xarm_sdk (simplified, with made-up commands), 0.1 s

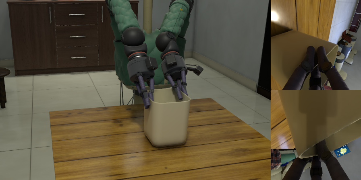R 891 -276 696, 69 3 -72, 0 100 4, 8. L 861 -149 700, 81 -2 -59, 51 53 68, 7. Camera 1844 -583 1078, -91 25 -32, 26 97 1
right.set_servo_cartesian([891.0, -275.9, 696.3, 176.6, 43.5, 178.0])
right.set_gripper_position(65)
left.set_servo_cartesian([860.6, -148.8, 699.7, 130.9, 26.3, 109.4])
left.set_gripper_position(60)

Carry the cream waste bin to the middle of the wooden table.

right.set_servo_cartesian([891.0, -275.5, 695.1, 176.4, 44.1, 177.8])
right.set_gripper_position(49)
left.set_servo_cartesian([860.5, -149.1, 697.7, 130.9, 26.1, 109.3])
left.set_gripper_position(41)
